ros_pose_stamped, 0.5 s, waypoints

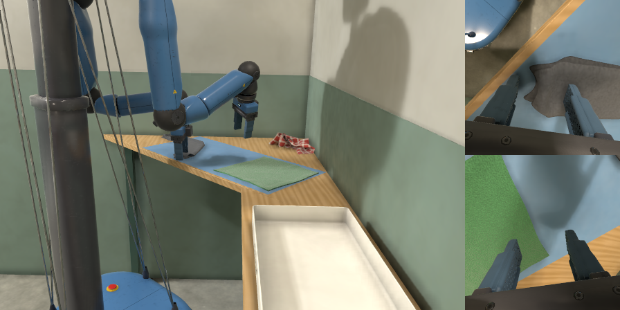R 437 -228 933, 19 24 -95, 27 92 28, 59. L 344 1 819, 14 9 -99, 84 51 17, 60. Base. Camera -634 -1099 1241, 73 62 -28, 65 -76 2
right_pose: {position: {x: 0.4371, y: -0.2275, z: 0.9326}, orientation: {x: 0.150, y: 0.977, z: 0.134, w: 0.075}}
right_gripper: {position: 0.0587}
left_pose: {position: {x: 0.3442, y: 0.0014, z: 0.8185}, orientation: {x: 0.490, y: 0.868, z: 0.073, w: 0.042}}
left_gripper: {position: 0.0597}
base: {forward: 0.0000, left: 0.0000, turn_left: 0.000}

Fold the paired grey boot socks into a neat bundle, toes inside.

right_pose: {position: {x: 0.4381, y: -0.2272, z: 0.9325}, orientation: {x: 0.151, y: 0.977, z: 0.134, w: 0.074}}
left_pose: {position: {x: 0.3588, y: 0.0095, z: 0.8122}, orientation: {x: 0.485, y: 0.868, z: 0.091, w: 0.052}}
left_gripper: {position: 0.0208}
base: {forward: 0.0002, left: -0.0001, turn_left: 0.000}
